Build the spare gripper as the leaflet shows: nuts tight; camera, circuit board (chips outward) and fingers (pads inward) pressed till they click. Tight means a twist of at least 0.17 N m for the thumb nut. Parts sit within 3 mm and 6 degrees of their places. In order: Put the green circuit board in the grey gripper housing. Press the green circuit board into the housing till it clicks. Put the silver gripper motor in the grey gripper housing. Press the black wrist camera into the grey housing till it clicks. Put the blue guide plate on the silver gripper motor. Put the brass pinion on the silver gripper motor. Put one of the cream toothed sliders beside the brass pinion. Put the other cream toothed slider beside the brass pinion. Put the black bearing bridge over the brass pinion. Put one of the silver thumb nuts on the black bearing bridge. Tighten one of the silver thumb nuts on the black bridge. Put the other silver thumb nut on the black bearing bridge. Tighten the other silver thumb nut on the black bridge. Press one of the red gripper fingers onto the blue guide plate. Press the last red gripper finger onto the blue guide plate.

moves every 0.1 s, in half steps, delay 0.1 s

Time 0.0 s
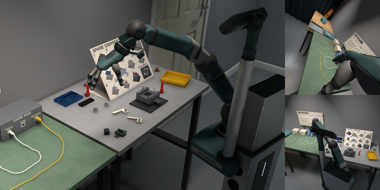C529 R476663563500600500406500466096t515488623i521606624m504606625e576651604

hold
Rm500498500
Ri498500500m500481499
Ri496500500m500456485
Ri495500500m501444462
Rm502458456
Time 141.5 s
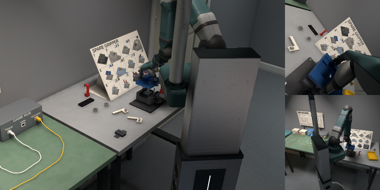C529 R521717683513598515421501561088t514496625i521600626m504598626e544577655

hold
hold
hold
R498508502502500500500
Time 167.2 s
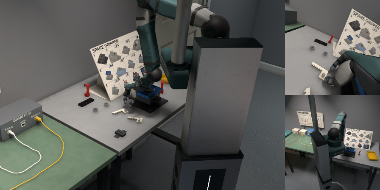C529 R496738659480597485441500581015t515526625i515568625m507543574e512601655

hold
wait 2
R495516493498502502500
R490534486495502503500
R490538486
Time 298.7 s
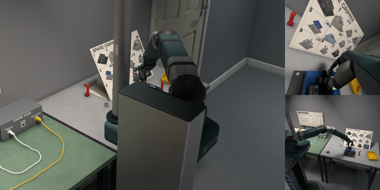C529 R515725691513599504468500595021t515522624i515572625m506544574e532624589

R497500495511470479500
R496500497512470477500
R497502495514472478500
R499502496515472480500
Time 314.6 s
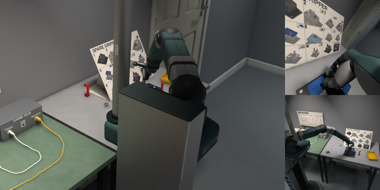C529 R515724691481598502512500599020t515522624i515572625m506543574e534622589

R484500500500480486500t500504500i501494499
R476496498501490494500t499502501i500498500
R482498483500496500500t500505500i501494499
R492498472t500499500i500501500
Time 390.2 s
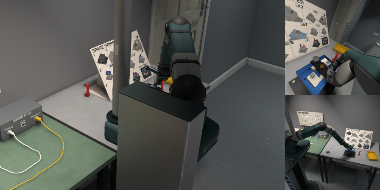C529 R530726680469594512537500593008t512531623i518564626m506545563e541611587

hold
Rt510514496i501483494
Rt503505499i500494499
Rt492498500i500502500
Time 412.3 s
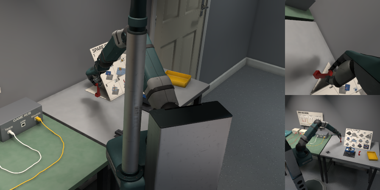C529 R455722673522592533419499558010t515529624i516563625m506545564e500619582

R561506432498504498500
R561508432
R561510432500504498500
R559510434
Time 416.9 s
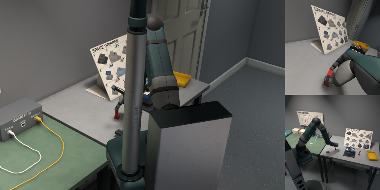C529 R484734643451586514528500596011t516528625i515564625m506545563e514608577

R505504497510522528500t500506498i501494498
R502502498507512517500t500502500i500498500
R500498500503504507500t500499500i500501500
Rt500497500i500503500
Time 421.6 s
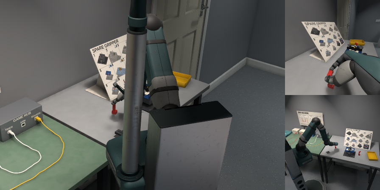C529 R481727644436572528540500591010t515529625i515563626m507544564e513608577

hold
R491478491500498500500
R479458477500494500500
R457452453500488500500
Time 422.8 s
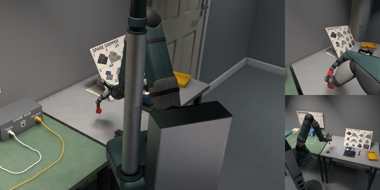C529 R462714623433573514521500598010t515529625i515563626m507545563e510596559

R458486457500488502500
R458488455500486500500
R458492455500486500500
R456494457500486500500
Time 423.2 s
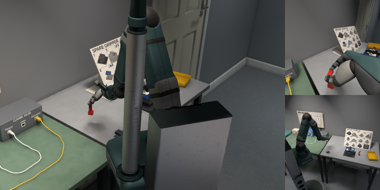C529 R454712614431572508512500599010t515529625i515563626m507545563e508594554

R456496457500486500500
R456496455500486500500
R456498455500486500500
R456500455500486500500
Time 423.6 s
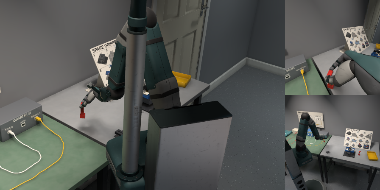C529 R445711605431572501502500600010t515529625i515563626m507545563e506594550

R454500455500484500500
R444500443500482500500
R434500431500478500500
R436500431500478500500
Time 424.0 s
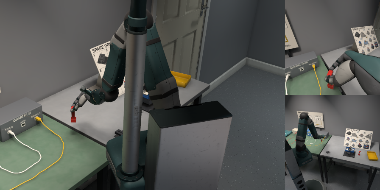C529 R436711595431572493490500600010t515529625i515563626m507545563e502594547

R446498443500482500500
R467498465498490502500
R486500484
hold
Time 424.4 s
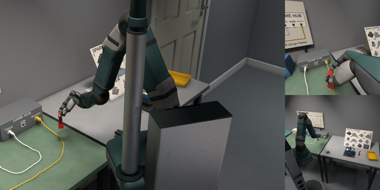C529 R425711584433572485478500598010t515529625i515563626m507545563e499594544

hold
hold
hold
B500500498
B500500491
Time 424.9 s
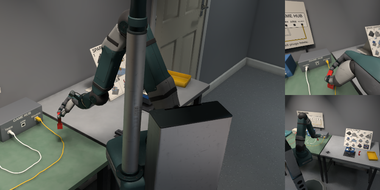C529 R425711583432572484478501598010t515529625i515563626m507545563e498594544

B500500480
Rt501514496i503485495 B500500468
R502498502 B500500457
B500500447
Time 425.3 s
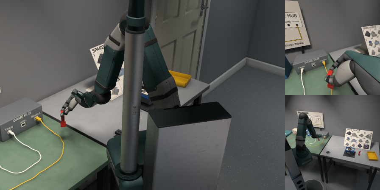C529 R429711589432572488483501599010t515529625i515563626m507545563e500594546

R502500502 B500500439
B500500433
B500500427
B500500421
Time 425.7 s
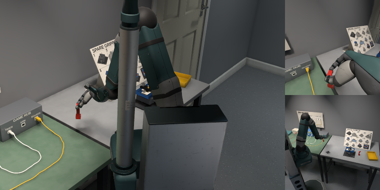C529 R444711606431572500500500600011t515528625i516563626m507545563e508594552

B500500418
R502500500 B500500417
B500500418
B500500419
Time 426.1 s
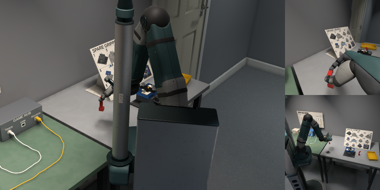C529 R470711625432572516523500597011t515528625i516563626m507545563e519594557

B500500422
B500500427
B500500433
B500500440
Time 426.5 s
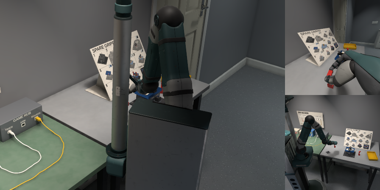C529 R498711637438572530544501590011t515528625i516563626m507545563e531594560

B500500449
R500498500 B500500459
B500500469
R498500500 B500500480
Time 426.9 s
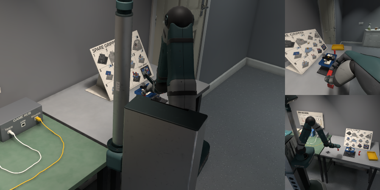C529 R519711642443572540558501582011t515528625i516563626m507545563e539594561

hold
R498500500
hold
hold
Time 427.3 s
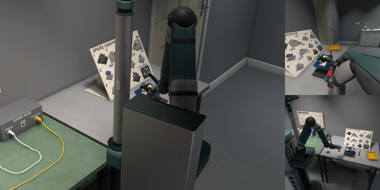C529 R523711642444572542560501580011t515528625i516563626m507545563e541594561

hold
R498480512
R496462528
R492464549
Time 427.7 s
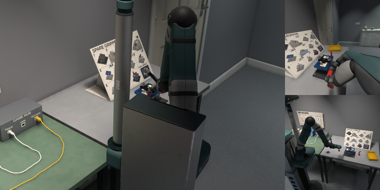C529 R523708644444572541560501580011t515528625i516563626m507545563e541594560

R490480567500498500500
R486490579
R486492581t502515496i501486495
R490494577
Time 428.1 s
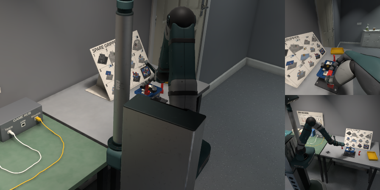C529 R520704658444572541559501580011t515528625i516563626m507545563e540595561

R492496578
R490502577500498498500
R491508569
R495520546
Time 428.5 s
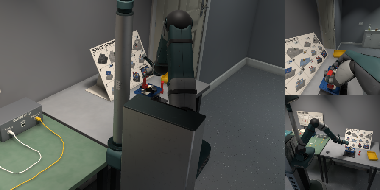C529 R517704674444573540558501581011t516528625i515563625m507545562e539600570

R499528522
R501522506
hold
hold
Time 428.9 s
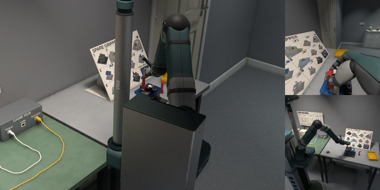C529 R517708679444573540558500581011t516528625i515563625m507545562e538605576

hold
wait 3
R500506500498498498500
R500514500499496494500
R500518500
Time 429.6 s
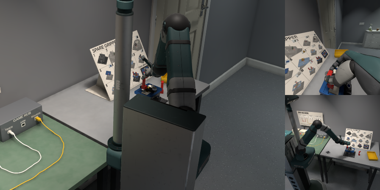C529 R517709679444573540558500581011t516528625i515563625m507545562e538606576

R500516500
hold
hold
hold
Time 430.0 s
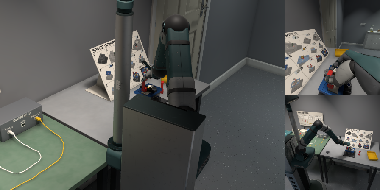C529 R517712679445574539557499582011t516528625i515563625m507545562e538607578

hold
R500508498
R502514498
R502518498
R502514500
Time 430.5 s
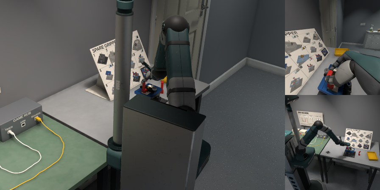C529 R517714678445574539557499582011t516528625i515563625m507545562e538608579

R502510498498500500500
hold
R500508500
hold
Rt499514496
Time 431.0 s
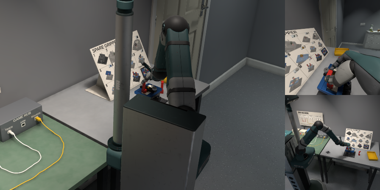C529 R517714678445574539557499582010t517528625i515563625m507545562e538608579

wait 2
R500504500
R500500500t499511497i502489497
Rt500504499i501496499
Rt501499500i500501500
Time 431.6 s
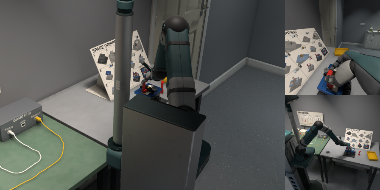C529 R517714678445574539557499582011t516528625i515563625m507545562e538608579

Rt501497500i500503500
R500500500t500495500i500505500
Rt499492500i500509500m500499505
Rt499495500i500507500m500498507
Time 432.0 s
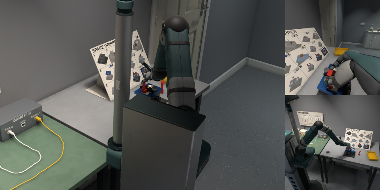C529 R517715678445575538557500582017t517524625i515567625m507545563e538608579

Rt499498500i500504500m500499508
Rm499500506
Rt499501500m499500505
hold
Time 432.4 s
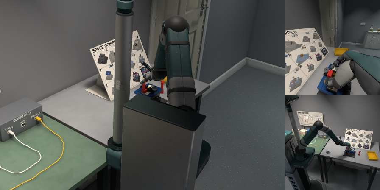C529 R517714678445574538557500582022t516521625i515573626m506544572e538608579

Rm500500502
R500498500
R500486500
R500472498
R500464498
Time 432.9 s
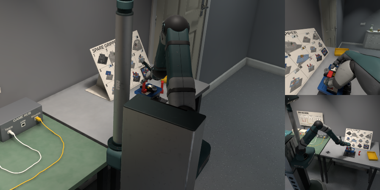C529 R517713679445574538557500582022t515521625i516573626m506543574e538608579

R500466500
R500478500
hold
hold
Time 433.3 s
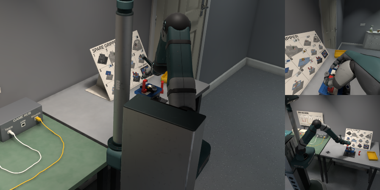C529 R517707678445574538557500582022t515521625i516573626m506543574e538604575

hold
R490482488500498500500
R476466472500494500500
R454470444500490500500
R436488427500486500500
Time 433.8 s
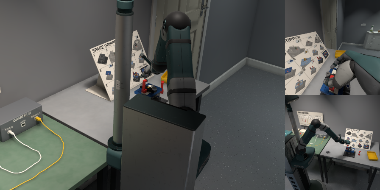C529 R515704676445575537556499583022t515521625i516573626m506543574e538602572

R438498432500486500500
R448500445498488500500
R455500453498490502500
R457500453500490502500
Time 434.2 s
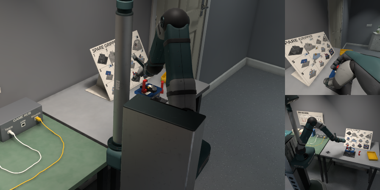C529 R504702662442575532548499588022t515521625i516573626m506543574e535597564

R457498453500490500500
R456500455498490500500
R456500455498490500500
R456500455500490500500
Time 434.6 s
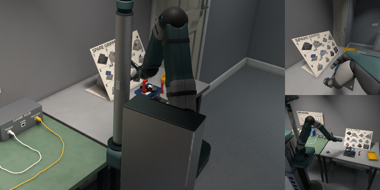C529 R495702652440575528542500591022t515521625i516573626m506543574e533595560

R457500453500488500500
R457502453500488500500
R459502453498490502500
R458502455498490502500
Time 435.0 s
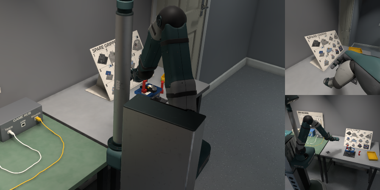C529 R487702643438575523534500594022t515521625i516573626m506543574e531593556

R456502455500488500500
R457506453500488500500
R457508453500488500500
R457508453498488500500
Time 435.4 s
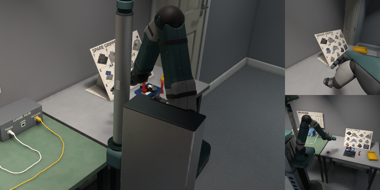C529 R479703633436575517527501596022t515521625i516573626m506543574e529592552

R458508455498488500500
R459508453500488500500
R457508453500486500500
R457508453500486500500
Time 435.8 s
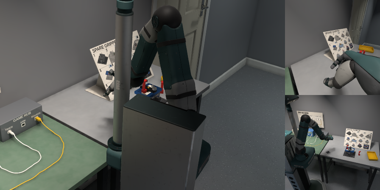C529 R471705624434575511518501598022t515521625i516573626m506543574e526592550

R459510453500486500500
R458510455498488502500
R456510455498488502500
R455510451500486500500
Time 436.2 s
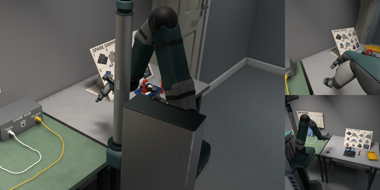C529 R463706614434575505509501600022t515521625i516573626m506543574e523592549

R445512439500480500500
R434514427498478500500
R436514427498478500500
R447510439500482502500
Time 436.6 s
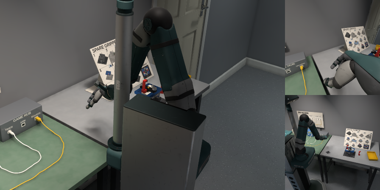C529 R452709602434575496496502600022t515521625i516573626m506543574e518593547

R467506463500490502500
hold
hold
hold
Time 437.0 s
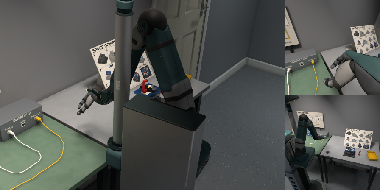C529 R445711594434574490488502599022t515521625i516573626m506543574e515594546

hold
hold
R498500498 B500500496
B500500485
B500500468
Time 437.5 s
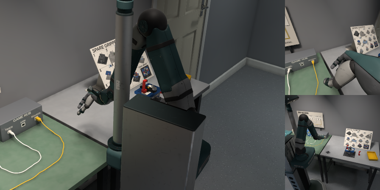C529 R445711594434574490488502599022t515521625i516573626m506543574e515594546

R502500502 B500500453
R504500503 B500500440
B500500432
B500500427
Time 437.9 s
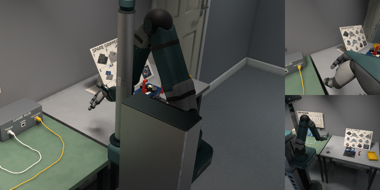C529 R459711607433574500503502600022t515521625i516573626m506543574e519594548

B500500427
B500500431
B500500440
B500500452
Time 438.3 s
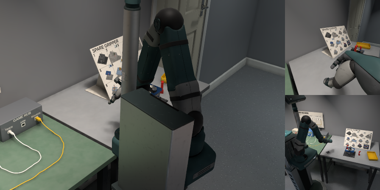C529 R481711621434574514523502597022t515521625i516573626m506543574e529594551

B500500466
B500500482
R498500500 B504500495
B512500501
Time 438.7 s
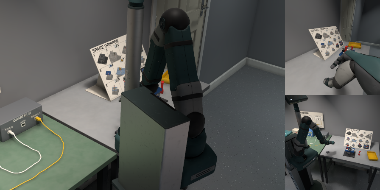C529 R491711625436574519531502595022t515521625i516573626m506543574e533594552

R500500500 B522500501
B533500500
B543500500
B552500500
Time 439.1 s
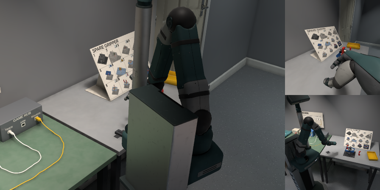C529 R499711631436574519531502595022t515521625i516573626m506543574e540594557

B559500500
B564500499
B568500499
B570500499
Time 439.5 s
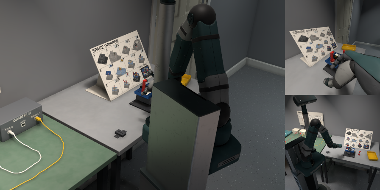C529 R519711645436574519531502595022t515521625i516573626m506543574e559594570

B571500499
B569500499
B565500499
B559500499
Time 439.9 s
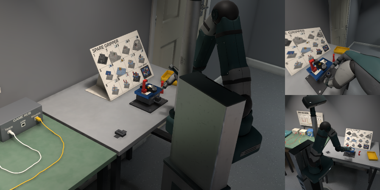C529 R543711662436574519531503595022t515521625i516573626m506543574e583594587

B553500499
B544500499
B534500499
B524500500
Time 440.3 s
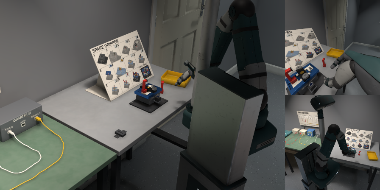C529 R561711674436574519531503595022t515521625i516573626m506543574e602594600

B513500500
hold
hold
hold
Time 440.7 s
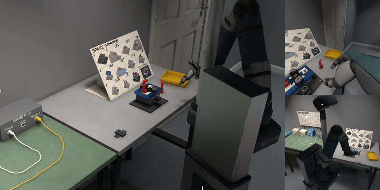C529 R565711677436574519531503595022t515521625i516573626m506543574e607594604

hold
hold
hold
hold
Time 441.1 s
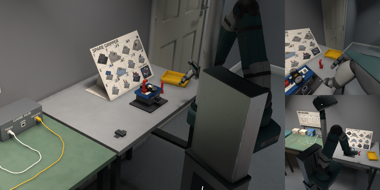C529 R565711677436574519531502595022t515521625i516573626m506543574e607594604

R496482514500498498500
R487466530499496496500t500499500i500501500
R475470559497494491500
R467488582498492488500t500498500
